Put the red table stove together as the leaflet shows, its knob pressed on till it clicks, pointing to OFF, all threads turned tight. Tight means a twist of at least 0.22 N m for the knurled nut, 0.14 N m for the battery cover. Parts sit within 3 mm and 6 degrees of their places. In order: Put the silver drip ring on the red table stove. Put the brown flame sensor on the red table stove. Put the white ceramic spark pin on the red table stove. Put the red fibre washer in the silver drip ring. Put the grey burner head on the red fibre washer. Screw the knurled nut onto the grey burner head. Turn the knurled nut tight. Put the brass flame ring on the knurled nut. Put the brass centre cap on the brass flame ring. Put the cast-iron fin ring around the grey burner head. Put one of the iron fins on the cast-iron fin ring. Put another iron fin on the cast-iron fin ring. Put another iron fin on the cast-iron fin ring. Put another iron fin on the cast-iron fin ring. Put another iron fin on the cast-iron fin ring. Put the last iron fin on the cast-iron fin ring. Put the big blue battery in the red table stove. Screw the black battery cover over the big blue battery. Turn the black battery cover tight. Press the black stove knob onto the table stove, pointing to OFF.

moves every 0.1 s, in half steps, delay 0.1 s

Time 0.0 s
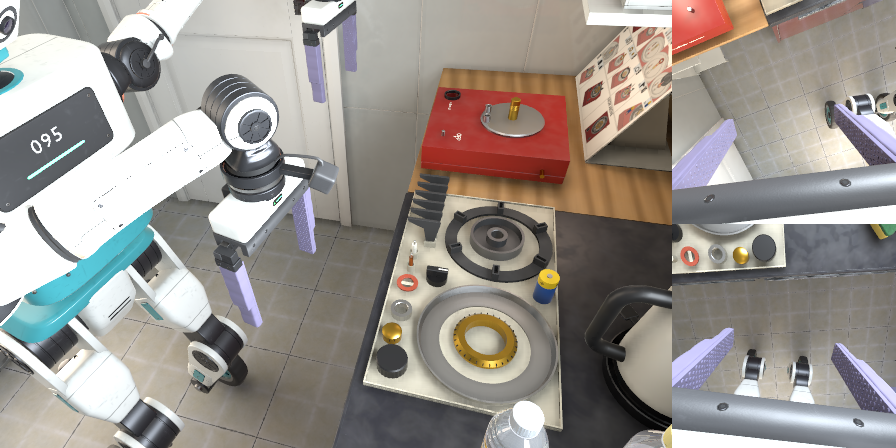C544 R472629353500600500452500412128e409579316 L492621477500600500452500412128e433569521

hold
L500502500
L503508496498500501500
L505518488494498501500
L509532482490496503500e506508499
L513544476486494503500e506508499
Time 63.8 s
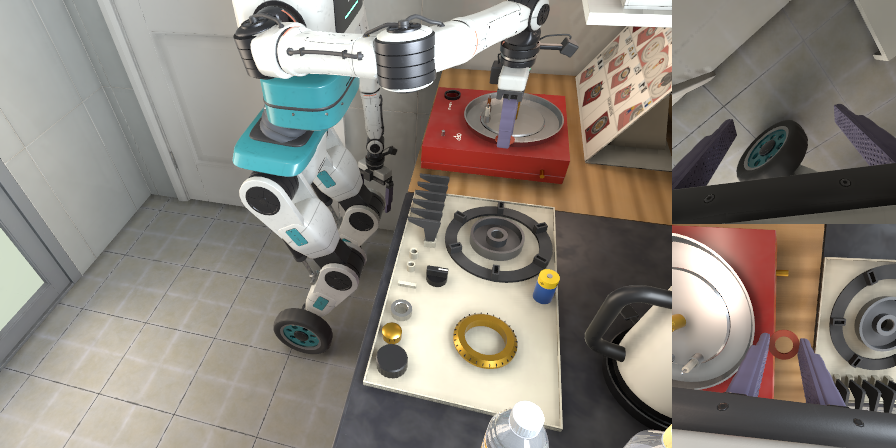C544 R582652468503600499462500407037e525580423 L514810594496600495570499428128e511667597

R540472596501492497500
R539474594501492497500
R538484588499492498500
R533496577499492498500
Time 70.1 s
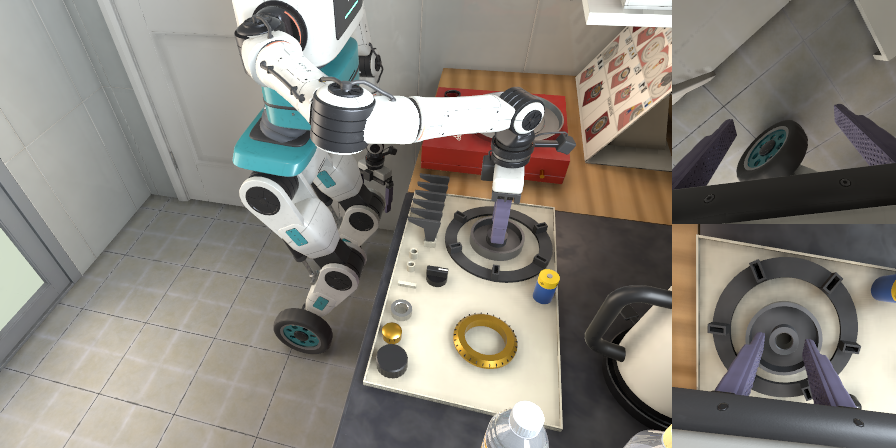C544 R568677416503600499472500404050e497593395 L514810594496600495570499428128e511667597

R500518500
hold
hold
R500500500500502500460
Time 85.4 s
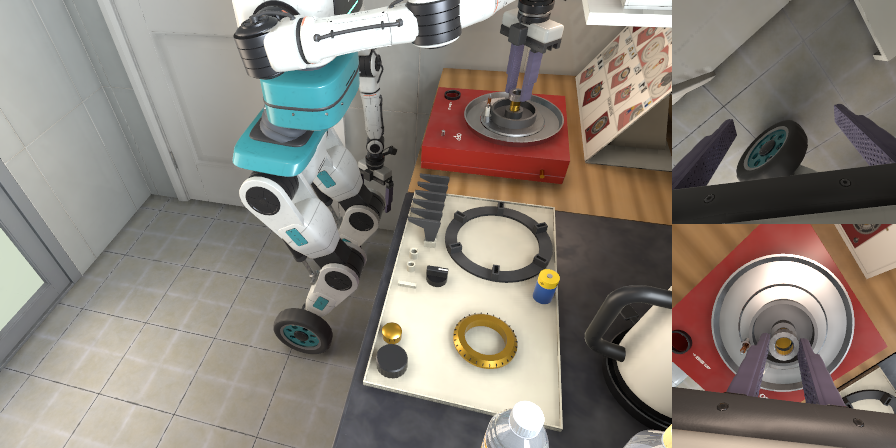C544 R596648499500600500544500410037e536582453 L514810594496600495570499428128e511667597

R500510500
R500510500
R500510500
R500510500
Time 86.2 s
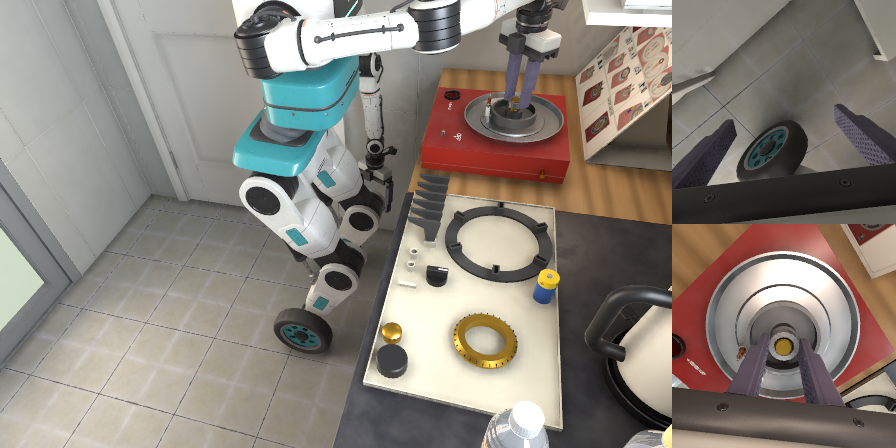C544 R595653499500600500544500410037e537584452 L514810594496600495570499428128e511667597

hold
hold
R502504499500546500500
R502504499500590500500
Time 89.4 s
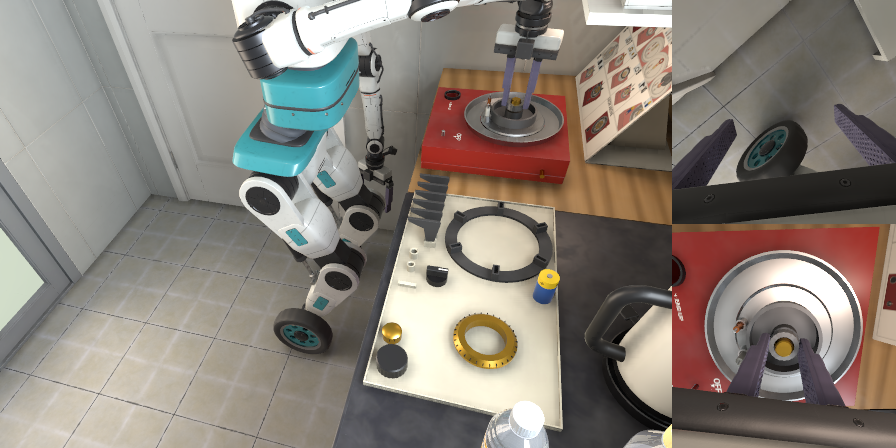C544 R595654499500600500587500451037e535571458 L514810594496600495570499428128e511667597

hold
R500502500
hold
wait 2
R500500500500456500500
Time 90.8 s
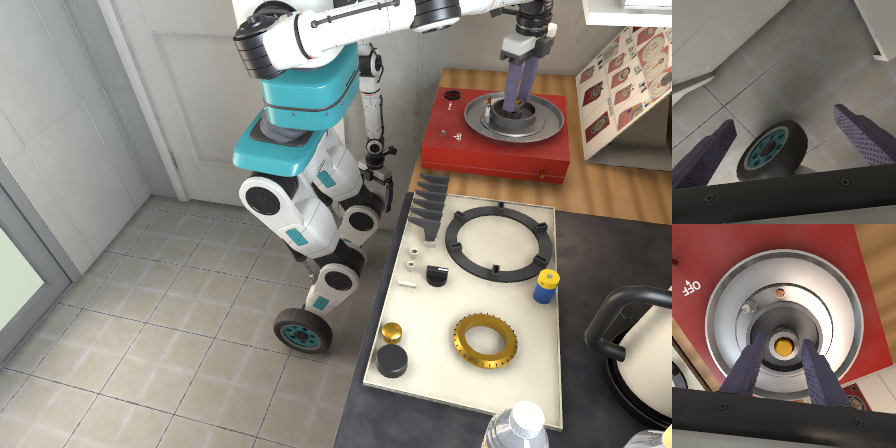C544 R595654499500600500570500571046e536576455 L514810594496600495570499428128e511667597

R500500500500396500500
R500500500500398500500
R500500500500398500500
R500500500500396500500
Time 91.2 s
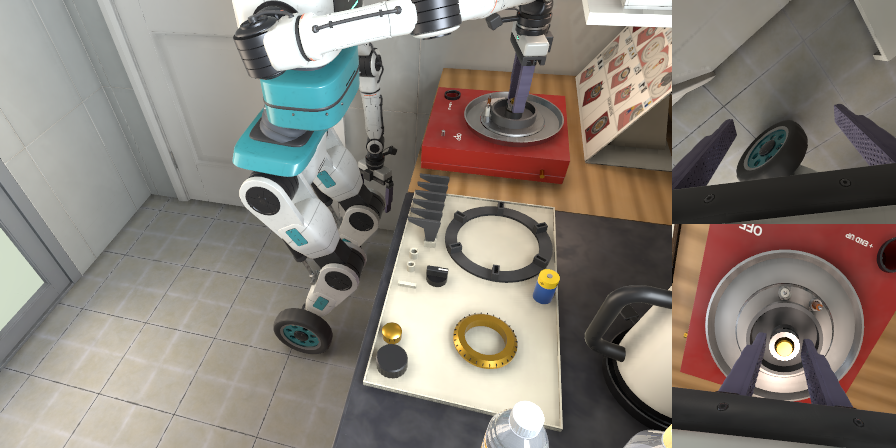C544 R595654499500600500488500599046e536579454 L514810594496600495570499428128e511667597

R500500500500396500500
R500500500500396500500e501502497
R500500500500396500500
R500500500500396500500
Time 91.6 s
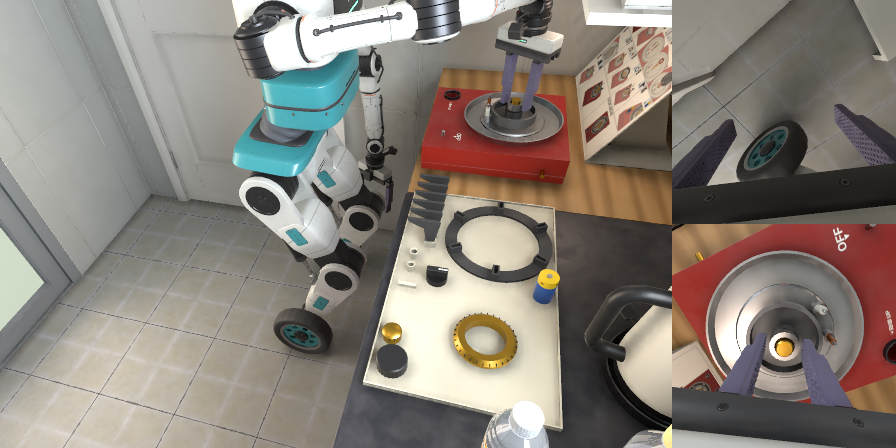C544 R595654499500600499420500560046e536580453 L514810594496600495570499428128e511667597

R500502500501396502500
R500500500501396502500
R500500500500396500500
R500500500500396500500
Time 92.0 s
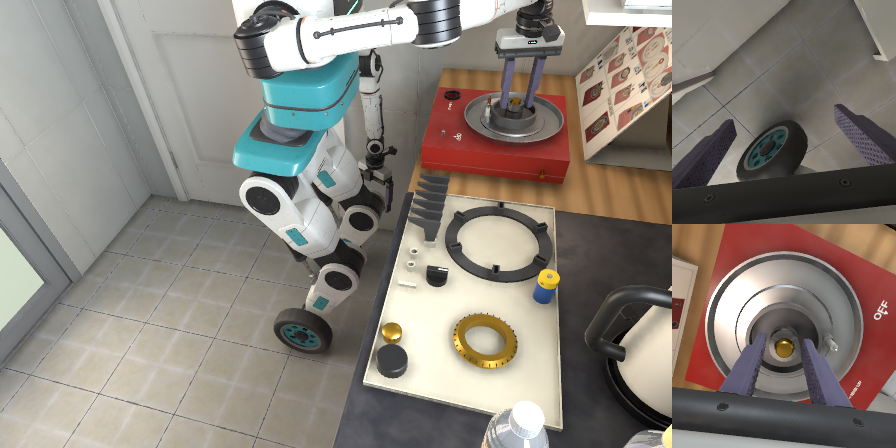C544 R595654499500600500401500484046e536582453 L514810594496600495570499428128e511667597

R500500500500396500500
R500500500500396500500
R500500500500396500500
R500500500500396500500
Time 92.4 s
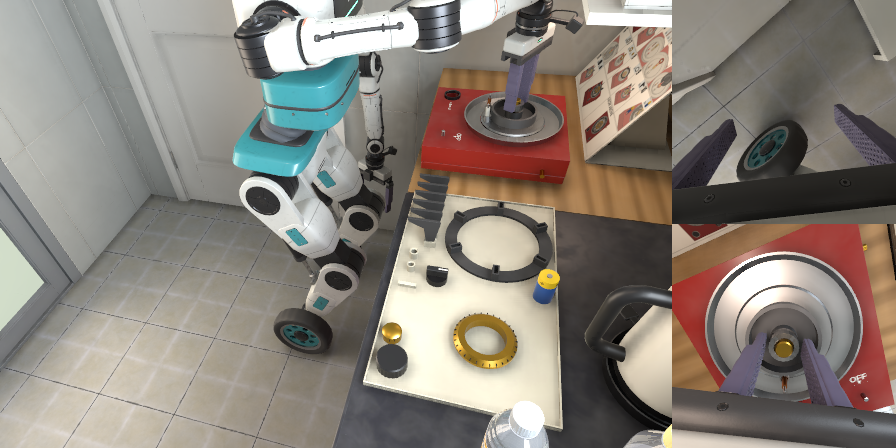C544 R595654499500600500443500418046e537584452 L514810594496600495570499428128e511667597

R500500500500396500500
R500500500500396500500
R500500500500402500500
R500498500500440500500
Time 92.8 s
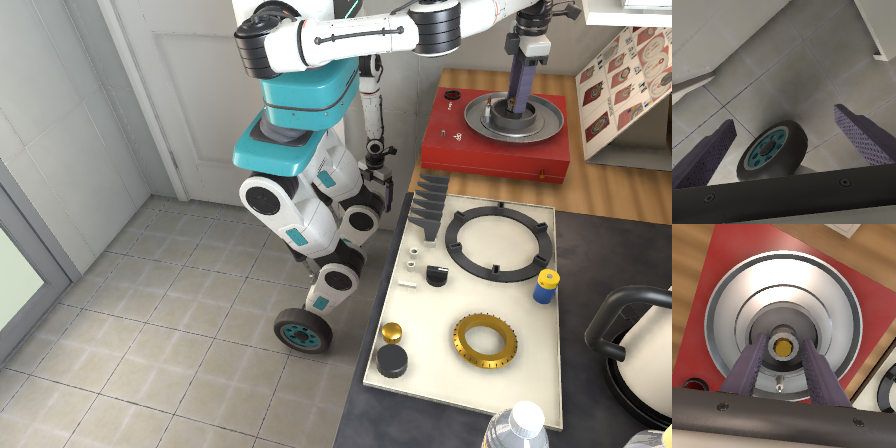C544 R595654499500600500519500402046e537585452 L514810594496600495570499428128e511667597

hold
R500500500
R500500500500500500460
R500500500500500500460
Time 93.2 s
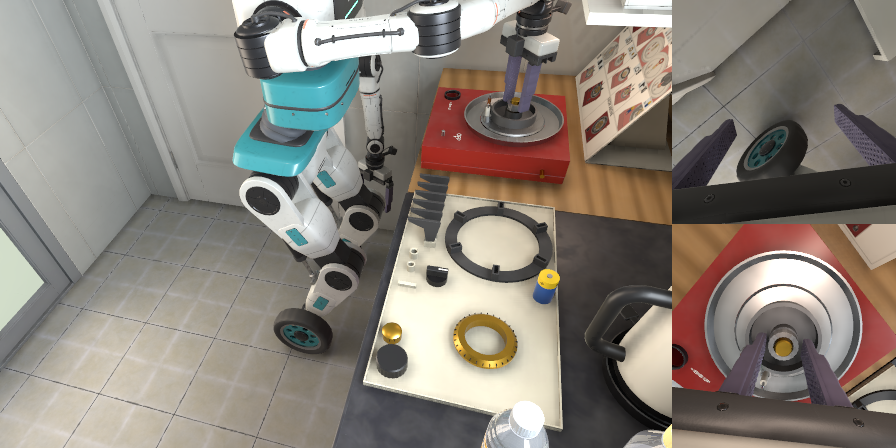C544 R595654499500600500536500407046e537585452 L514810594496600495570499428128e511667597

R500500500500500500460
R502500499498500501463
R502500499500508500500
R502500499499546498500e499490498
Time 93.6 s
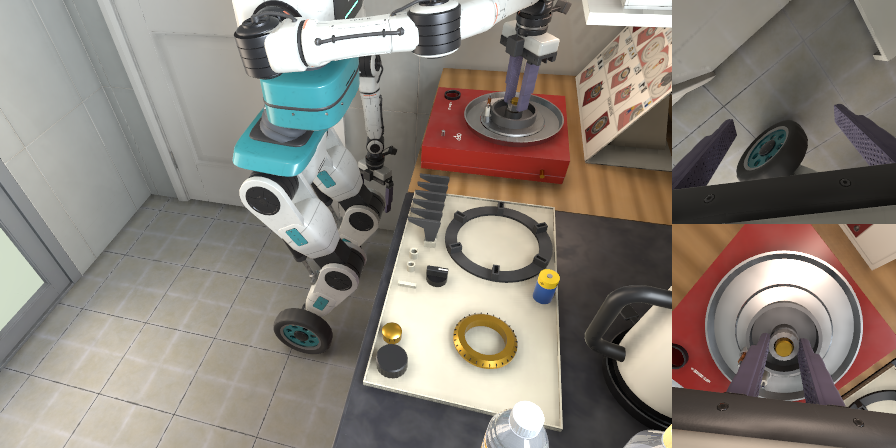C544 R595654499499600500536500407037e537585452 L514810594496600495570499428128e511667597

R502500499499586498500
R502500499500602500500
R502500499500606500500
R502500499500606500500
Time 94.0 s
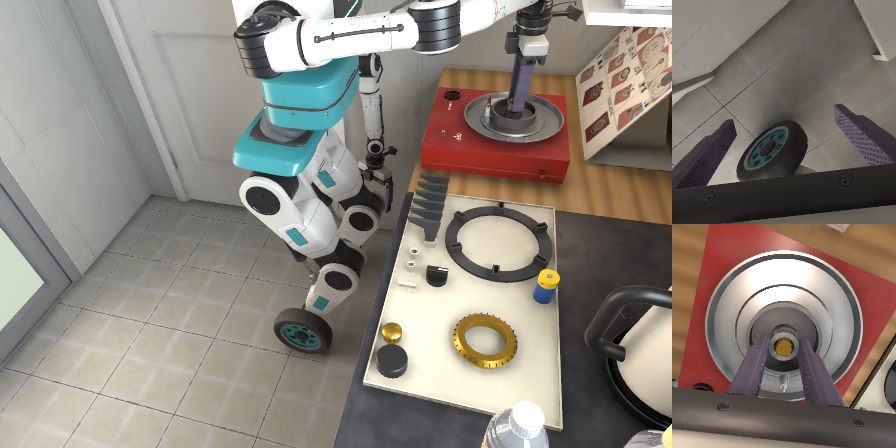C544 R595654499500600501483500402037e537584452 L514810594496600495570499428128e510667597

R502500499500606500500
R502500499498606501500
R502500499498600501500
R502500499500576500500
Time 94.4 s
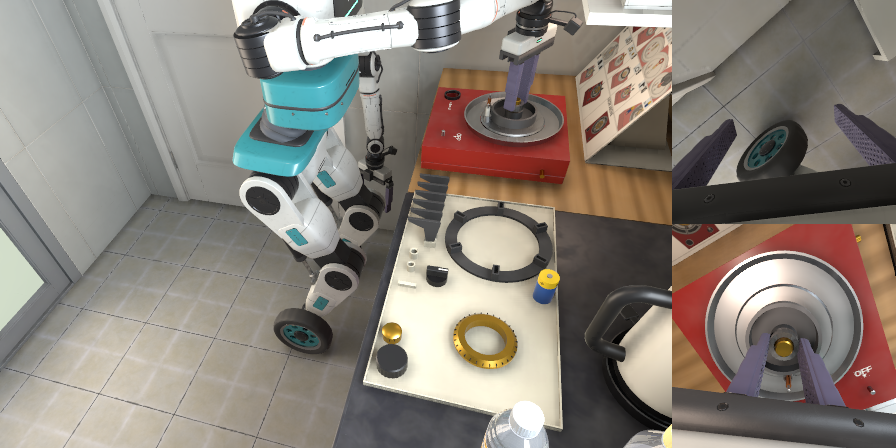C544 R595654499500600500416500446037e536583453 L514810594496600495570499428128e510667597

R502500499500550500500
R502500499500538500500
R502500499500534500500
R502500499498534501500
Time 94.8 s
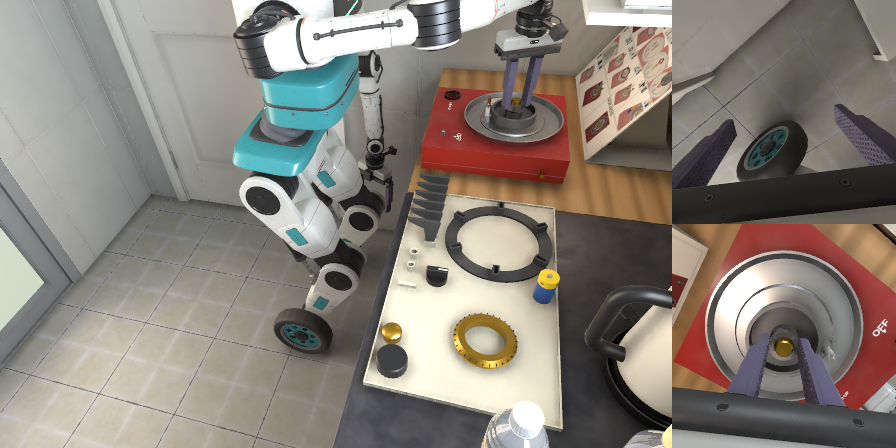C544 R595654499500600501400500492037e536582453 L514810594496600495570499428128e510667597

R502500499498540501500e498492505
R502500499500566500500
R502500499500592500500
R502500499500602500500
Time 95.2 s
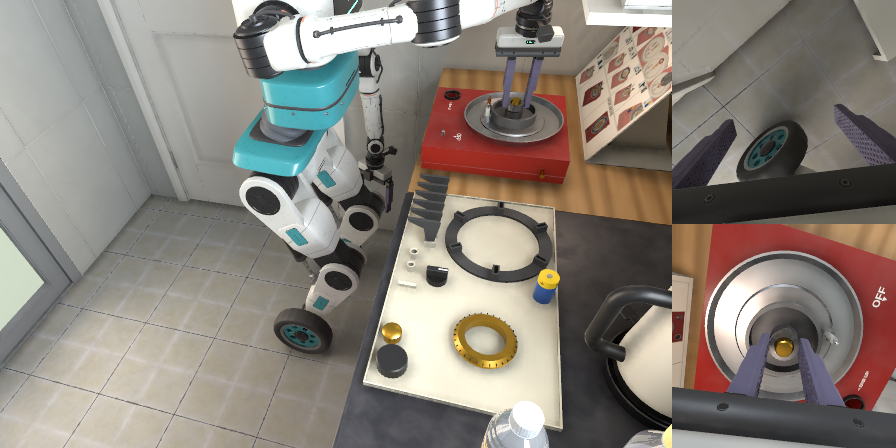C544 R595654499500600500406500534037e536581453 L515810594496600495570499428128e510667596

R502500499500606500500
R502500499500606500500
R502500499500606500500
R502500499500606500500
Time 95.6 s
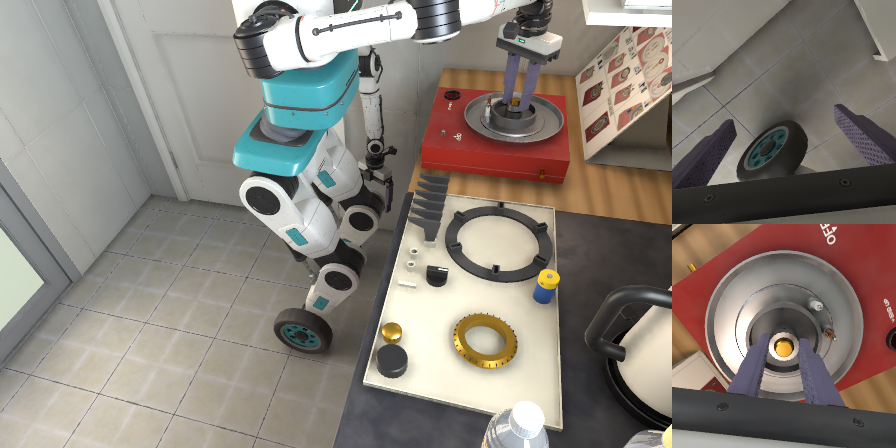C544 R595654499500600500460500592037e536579453 L514810594496600495570499428128e510667596

R502500499500606500500e497484508
R502500499500606500500
R502500499500606500500
R502500499500606500500
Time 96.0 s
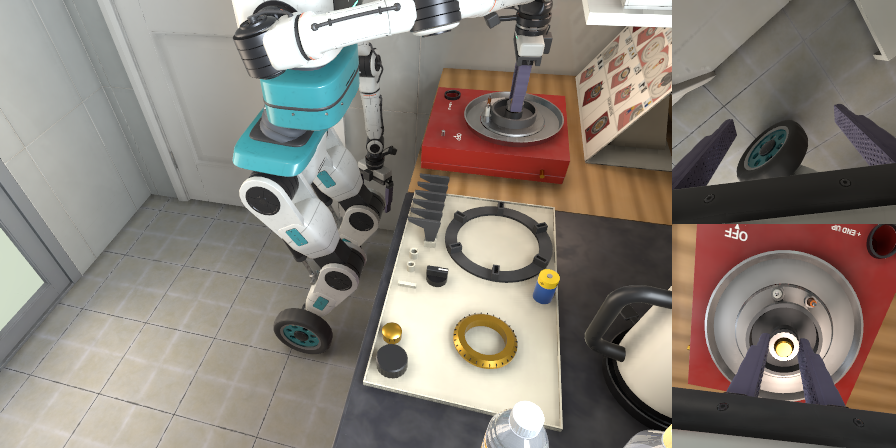C544 R595654499500600500530500595037e536577454 L514810594496600495569499428128e511667597

R502500499500606500500
R502500499500606500500
R502500499500606500500
R502500499498606501500
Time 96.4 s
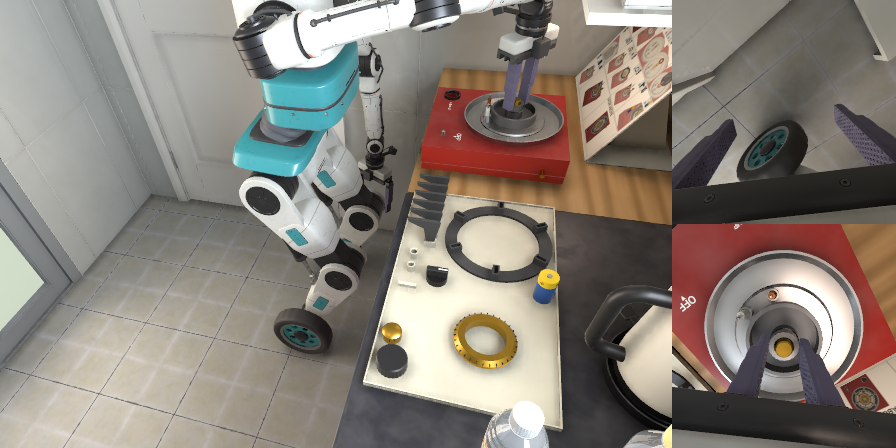C544 R595655499500600501590500543037e535575455 L514810594496600495570499428128e511667597

R502500499498606501500
R501500497500606500500
R501500497500598500510
R501500497500560500509
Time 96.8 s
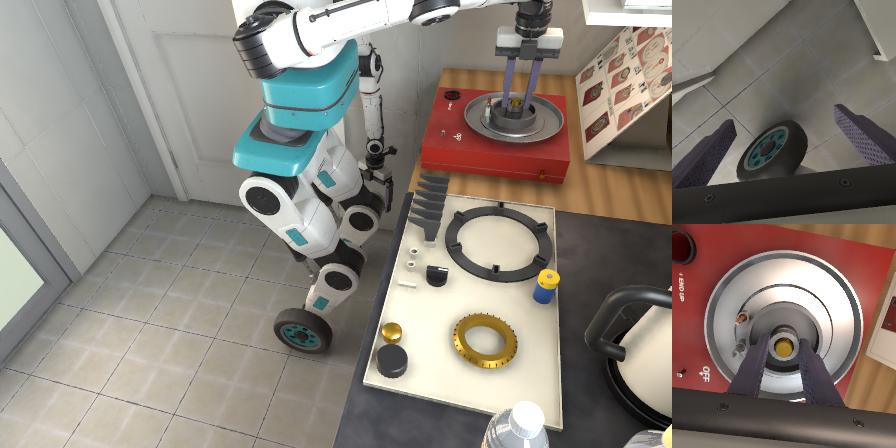C544 R595655499500600500593500464037e535572457 L514810594496600495570499428128e511667597

R502500499500520500500
hold
R498500501498500501500
R498500501
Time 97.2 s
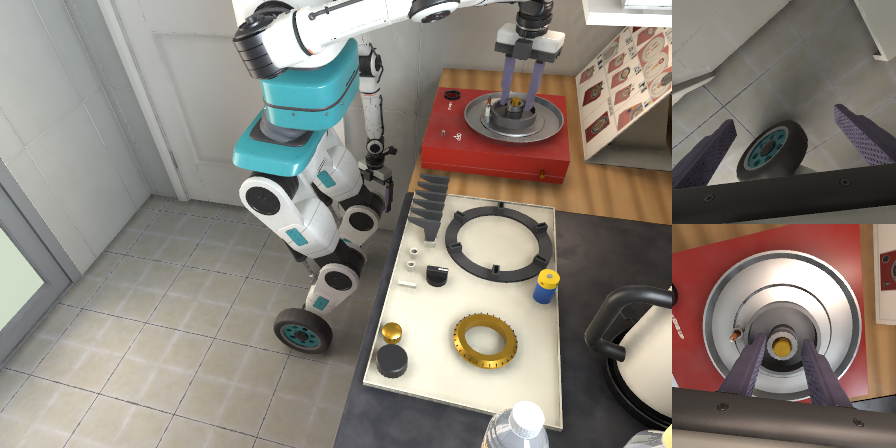C544 R596655499500600500580500440046e535571458 L514810594496600495570499428128e511667597

hold
hold
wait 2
R500500500500454500500
R500500500500408500500
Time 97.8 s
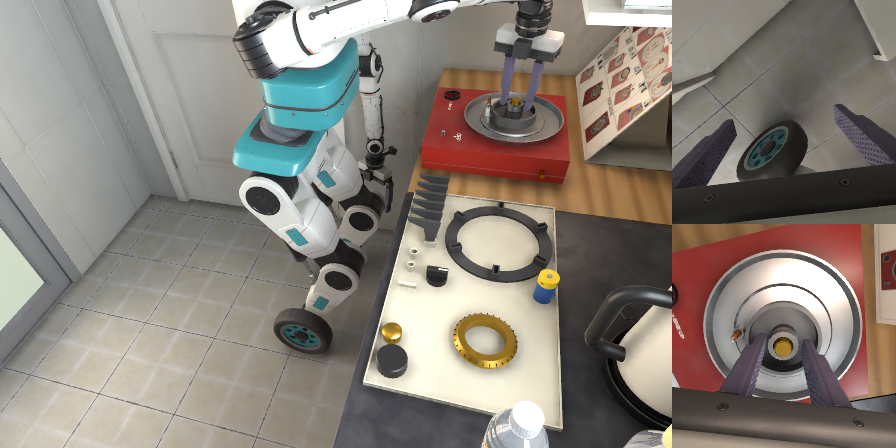C544 R595655499500600500583500444046e535572457 L514810594496600495570499428128e511667597

R500500500500396500500
R500500500500394500500
R500500500500394500500
R500500500500394500500
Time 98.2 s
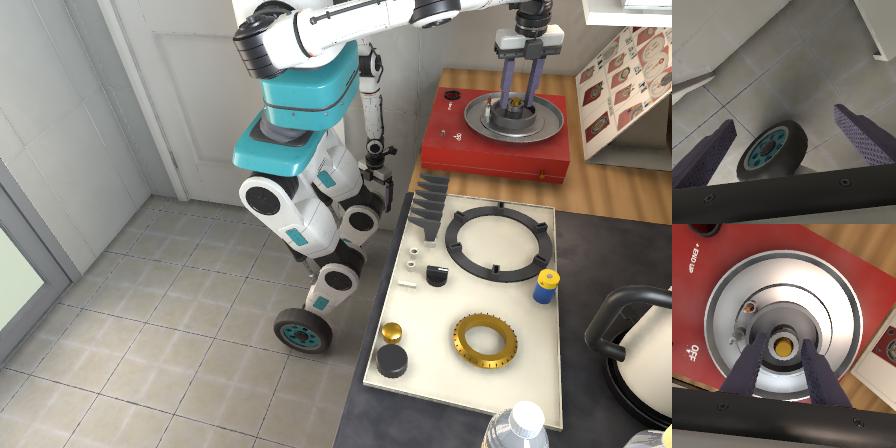C544 R595655499500600500598500521046e535575455 L514810594496600495570499428128e511667597

R500500500500394500500
R500500500500394500500
R500500500500394500500e502504499
R501500497500394500500
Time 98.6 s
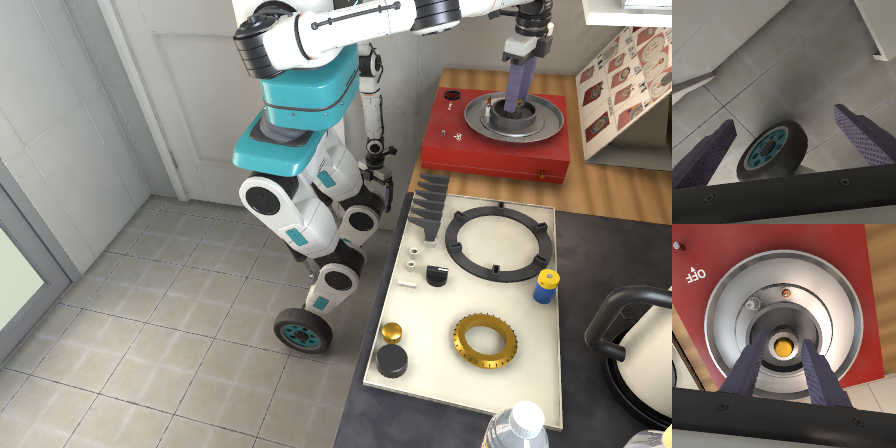C544 R595655499500600500560500580046e536577455 L514810594496600495570499428128e511667597

R500500500500394500500
R500500500500394500500
R500500500500394500500
R500500500500396500500
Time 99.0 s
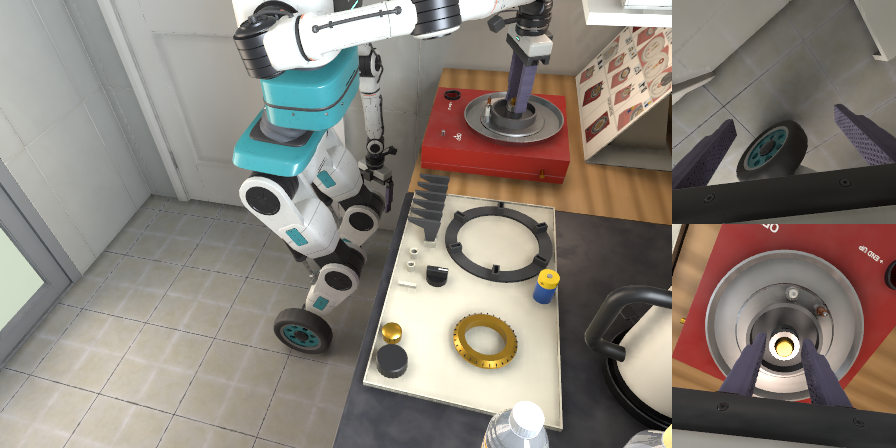C544 R595654499500600500472500596046e536579454 L514810594496600495570499428128e511667597

R500502500500396500500
R500502500500394500500
R500500500500394500500
R500498500500394500500
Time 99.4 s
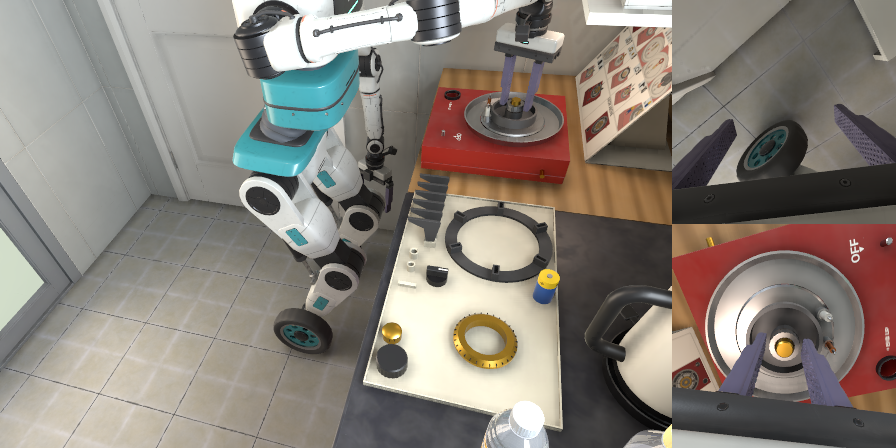C544 R595655499500600500411500546046e536581453 L514810594496600495570499428128e511667597

R500500500500394500500
R500502500500394500500
R500500500500394500500
R500500500500394500500
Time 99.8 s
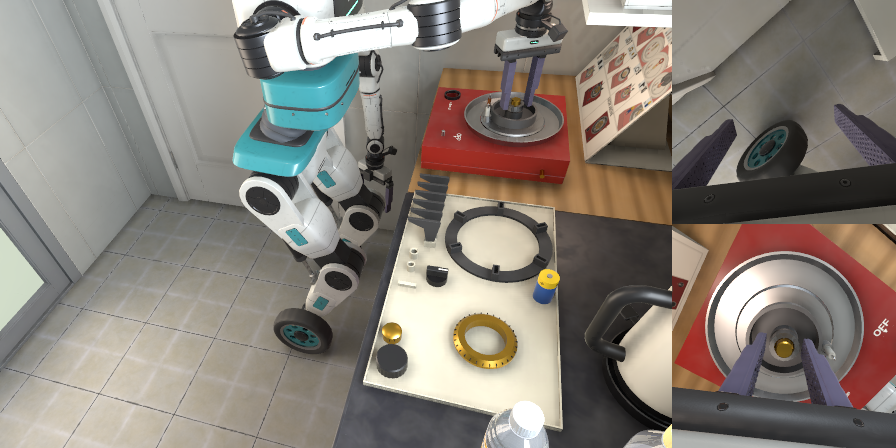C544 R595655499500600500406500466046e536583452 L514810594496600495570499428128e511667597

R500500500500394500500
R500500500498394501500
R500500500498394501500
R501500502500394500500e501498502
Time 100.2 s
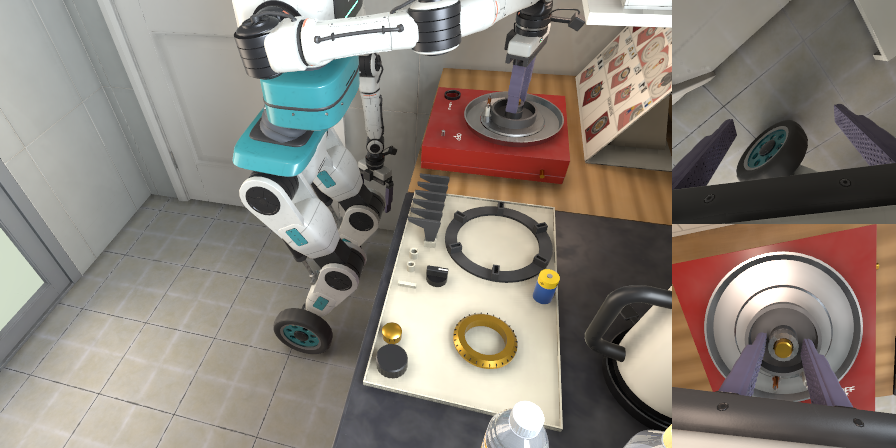C544 R596655499500600500451500413046e537584452 L514810594496600495570499428128e511667597

R500500500500394500500
R500500500500402500500
R500500500500440500500
R500500500500480500500
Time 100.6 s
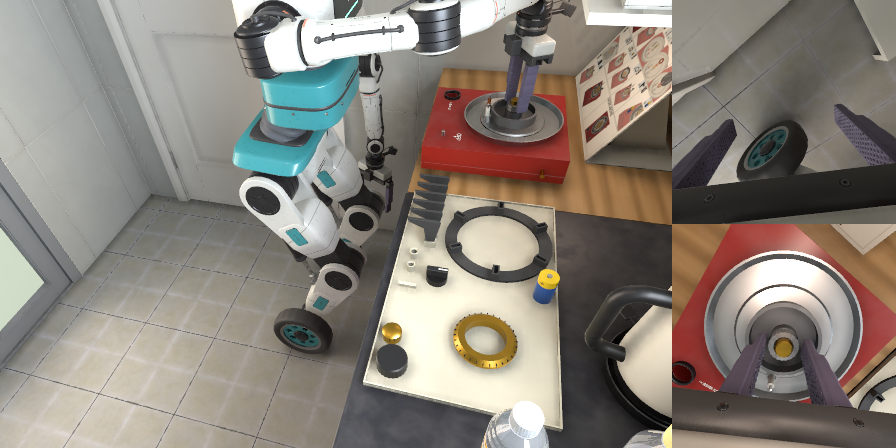C544 R595655499500600500533500406046e537585452 L514810594496600495569499428128e510667597

R500500500
R500500500500500500460
R500500500500500500460
R500500500500500500460
hold
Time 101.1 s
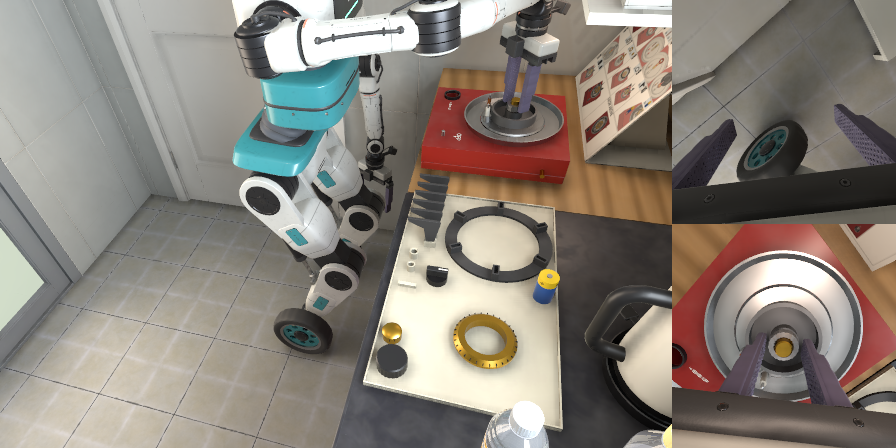C544 R595655499500600500537500407046e537585452 L514810594496600495570499428128e510667597

R500500500500500500460
R501500497500502500490
R501500497500508500490
R502500499500546500490
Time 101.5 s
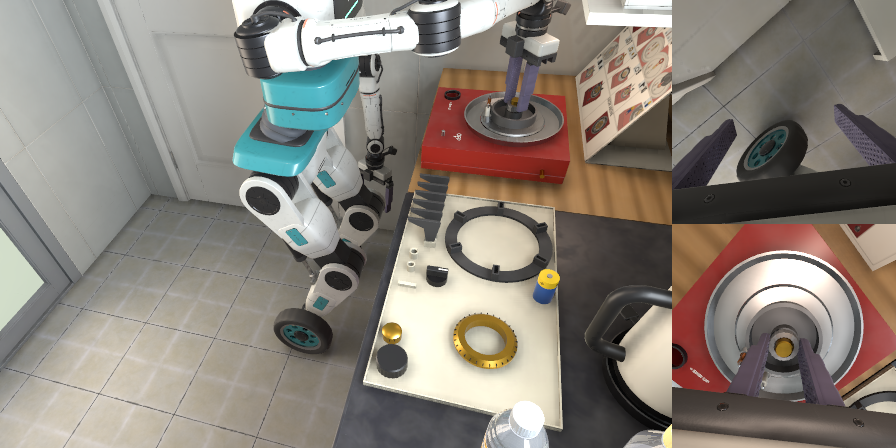C544 R595655499500600500536500407037e537585452 L514810594496600495570499428128e510667597

R502500499500586500500
R500500500500602500500
R500500500500606500500
R500500500500606500500
